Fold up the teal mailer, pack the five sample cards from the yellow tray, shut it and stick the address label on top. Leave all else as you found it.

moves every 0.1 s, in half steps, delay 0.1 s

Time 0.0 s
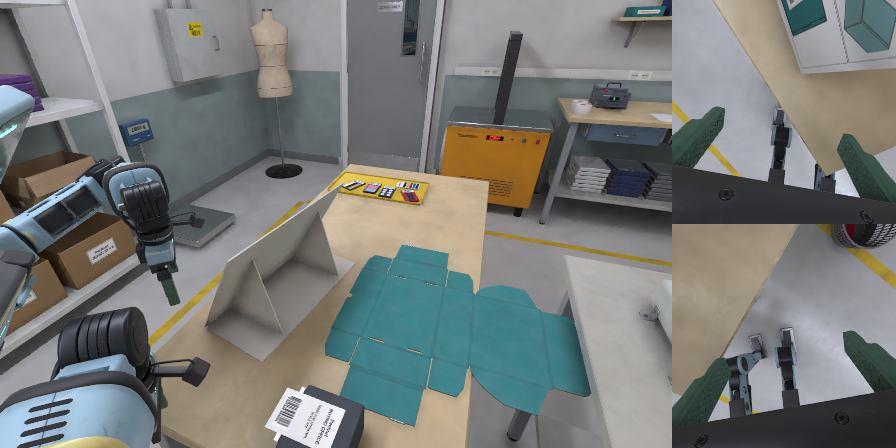C531 R428631320500600500540500408110e441588245 L401628404500600501539501408110e349584460

hold
L483492493
L458478482
L440468477
L435466474
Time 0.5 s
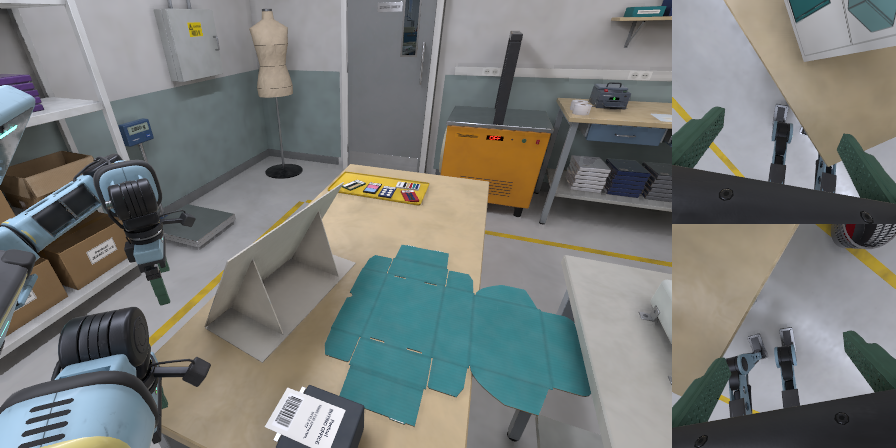C531 R428631320500600500540500408110e441588245 L395625401500600501539500408110e348583460

L452476480
L480488491
L496498498
hold
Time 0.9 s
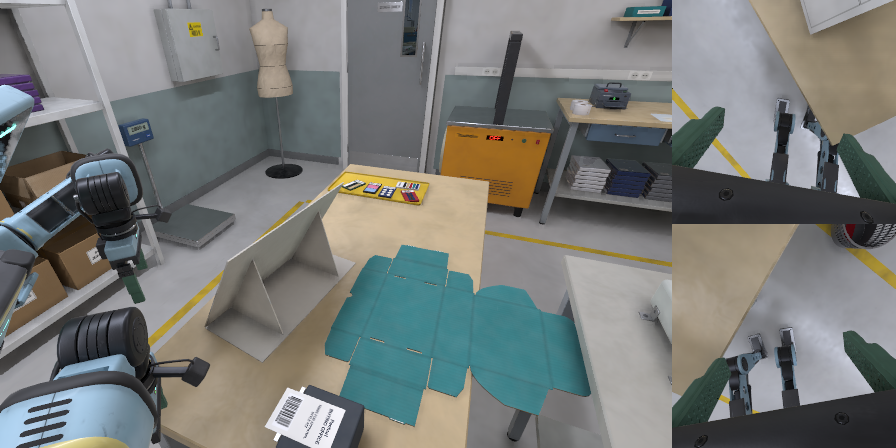C531 R428631320500600500540500408110e441588245 L387621398500600500539500408110e345580461

hold
R500494500e503510503 L500494500e504504500
R500482500e505520509 L500482500e515518500
R500466500e506520511 L500466500501500498500e525522498
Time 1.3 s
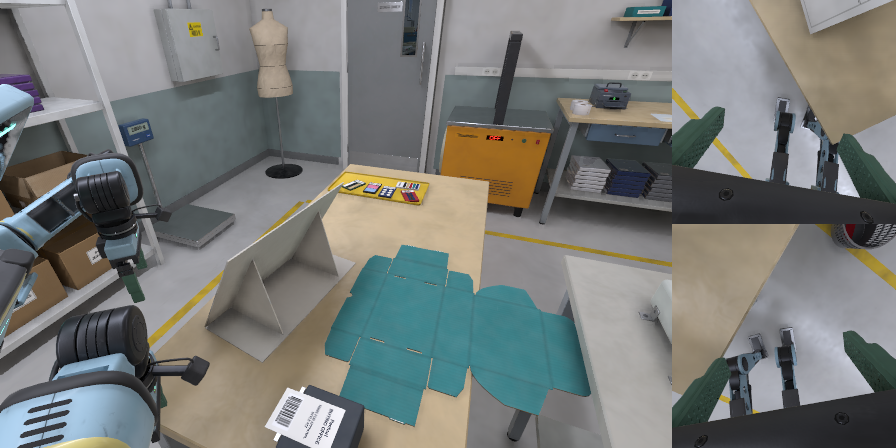C531 R428630320500600500539500408110e441588245 L387620398500600500539500408110e345581461

R500452500501500498500e505508515 L500454500e527514494
R499450502e502498516 L500450500e524506490
R500454500e500492515 L500454500e520498489
R500458500e498484510 L502456501e515488491
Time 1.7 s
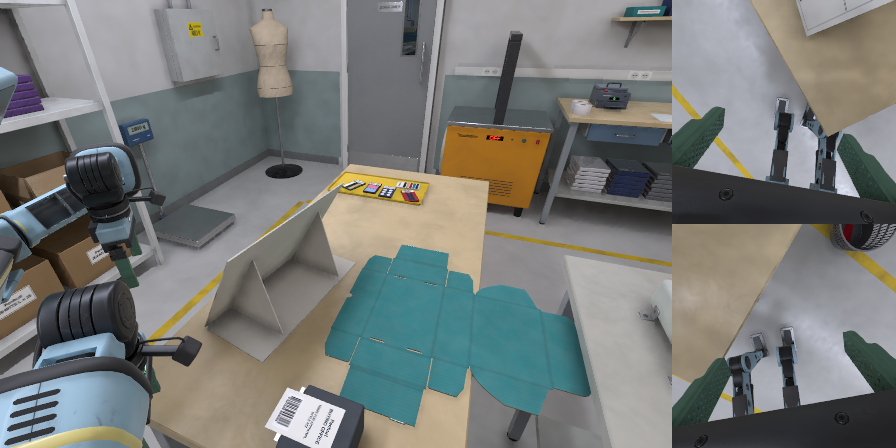C531 R428620320501600500539500408110e442590248 L387609398501600500539500408110e350584460

R500462500e499484508 L500462500e511488489
R500466500e497486507 L500466500e510488491
R500466500e497486507 L500466500e506482492
R500466500e496488509 L500466500e501474494
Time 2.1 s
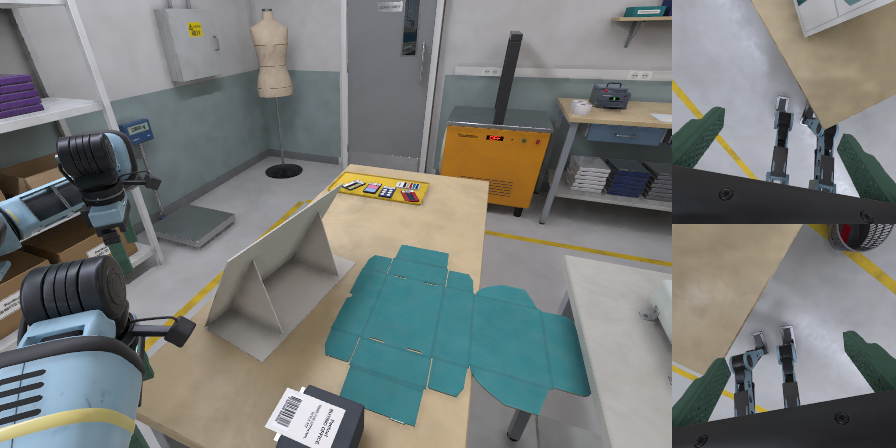C531 R428612320501600500539500408110e441587250 L387601398501600501539500408110e352581458

R500476500e494494508 L500476500e494474498
R500492500499500502500e495504507 L502492501e494484499
R500502500
L499502502499500502500
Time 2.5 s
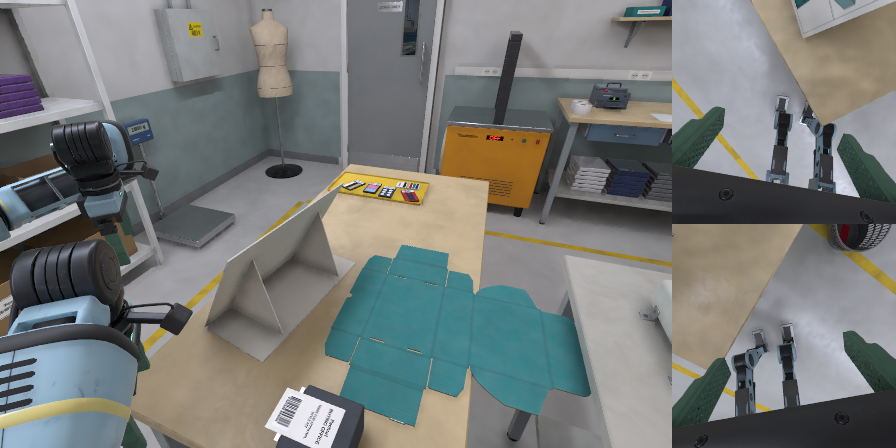C531 R428608320500600500539500408110e440586252 L387598398500600501539500408110e352576457

hold
hold
hold
B500501498
B500504496
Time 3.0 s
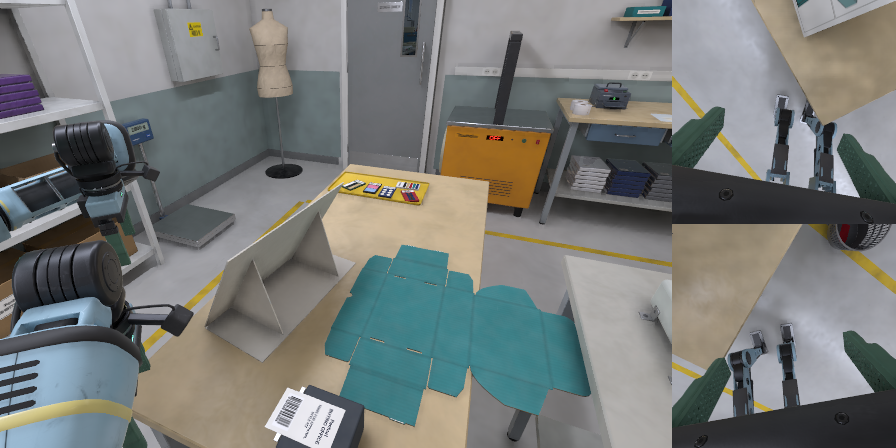C531 R428608320500600500539500408110e440586252 L387597398500600500539500408110e351577457

L500500500 B501507493
B501509489
B501512486
B502514483
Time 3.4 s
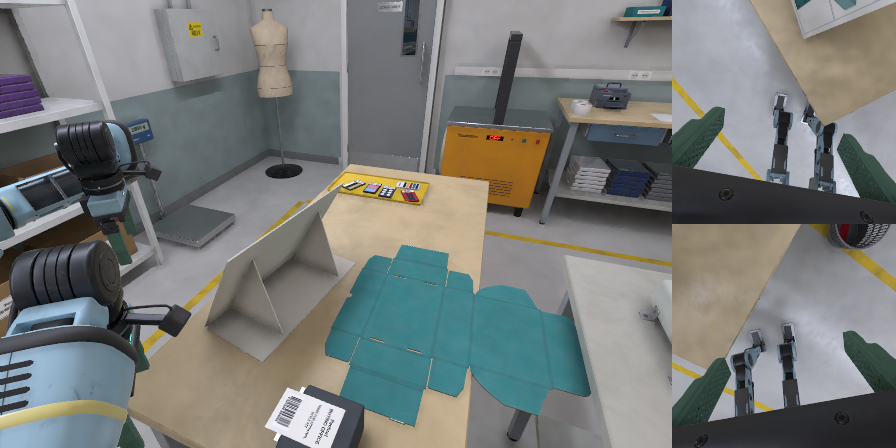C531 R427608320500600500538500407110e438586252 L388597399500600500537500407110e354577459

B502517480
B502519477
B502522475
B503524472
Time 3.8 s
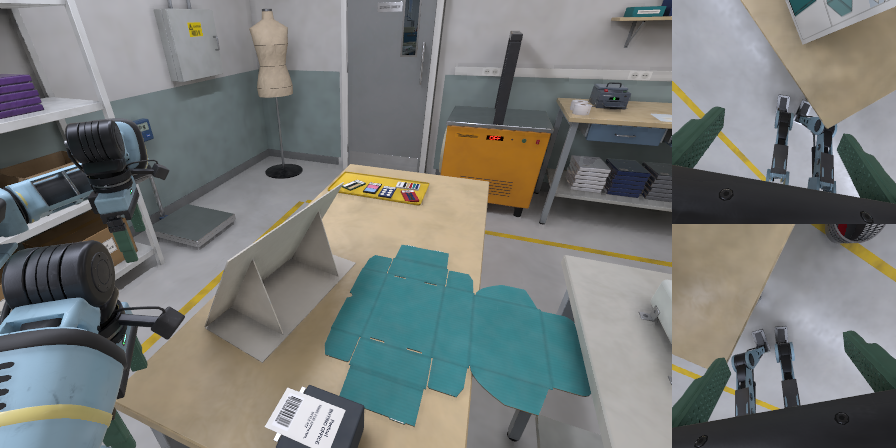C531 R425608321500600500532500405110e432586252 L390597402500600500531500405110e360577464

B503526470
B503528467
B504529465
B504531463
